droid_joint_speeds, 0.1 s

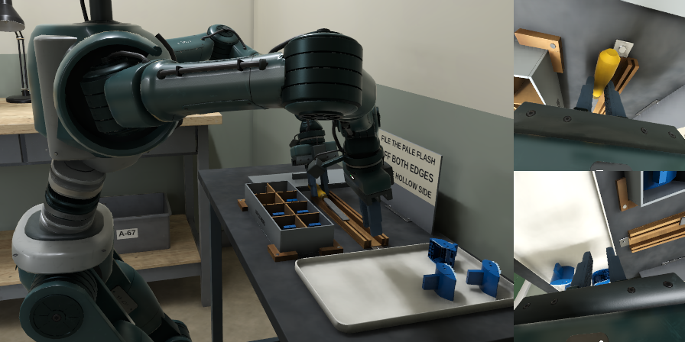R joints 105 49 -119 109 -98 61 -112, 480 -213 87, 24 4 -97, 10 99 7, 24. L joints 101 30 -129 85 -56 41 123, 519 118 33, 5 -38 -93, 100 -2 6, 18. Torso joints 386. Base. Camera 42 -955 451, 27 92 -30, 96 -28 1

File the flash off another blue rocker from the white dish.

[0.17, 0.34, -0.31, -0.20, -0.16, -0.14, -0.34, 0.78, 0.00, 0.00, 0.00, 0.00, 0.00, 0.00, 0.00, 1.00, 0.002, 0.000, 0.000, 0.00]
